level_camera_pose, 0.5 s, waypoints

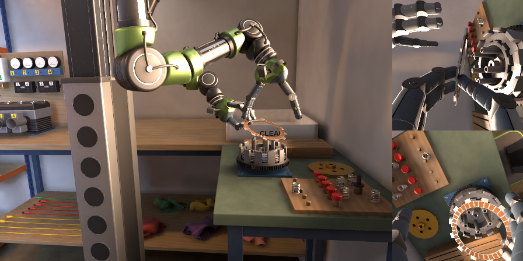R 208 124 801, -1 99 -11, -89 4 45, 126, tips 0 -75 146, 12 74 147, -12 74 147. L 171 161 931, 60 20 -77, -12 98 17, 0, tips 0 7 144, 12 -7 146, -12 -7 146. Base. Camera 1167, -1 20 98, 100 3 0
R552531450499599489411504545126t500500500i500500500m500500500 L543540483560520423488598517000t500500500i500500500m500500500 B500500500

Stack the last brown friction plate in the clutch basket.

L542541482560519423488598515000t500478487i500519490m500520490
